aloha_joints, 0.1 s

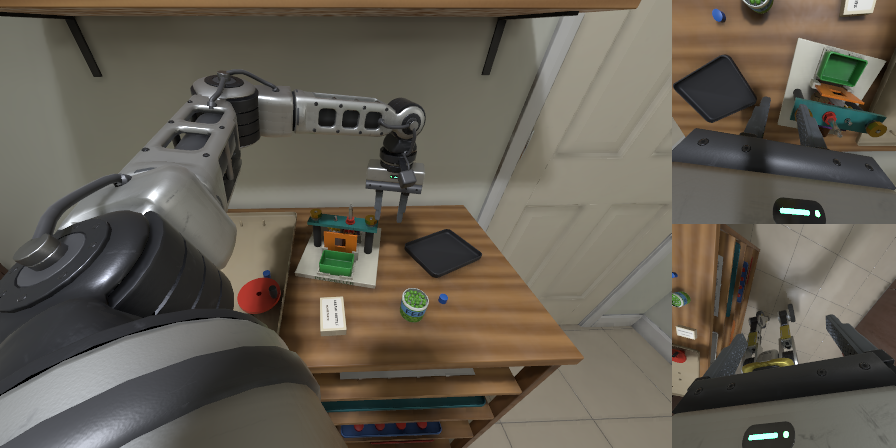R joints 138 45 -107 107 -53 98 -120, 361 -181 365, 0 0 -100, 0 -100 0, 110. L joints 108 62 -113 87 -81 83 -116, 472 379 160, 0 0 -100, -65 76 0, 38. Torso joints 446. Base. Head 53 37. Camera 92 70 493, 48 64 -60, 80 -60 0
[1.876, 1.079, -1.968, 1.526, -1.419, 1.451, -2.019, 0.34, 2.413, 0.780, -1.871, 1.871, -0.925, 1.705, -2.097, 1.00, 0.446, 0.000, 0.000, 0.000, 0.930, 0.647]

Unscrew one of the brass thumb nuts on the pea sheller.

[1.881, 1.134, -1.945, 1.484, -1.430, 1.492, -2.397, 0.34, 2.413, 0.780, -1.871, 1.871, -0.926, 1.705, -2.098, 1.00, 0.446, 0.000, 0.000, 0.000, 0.928, 0.647]
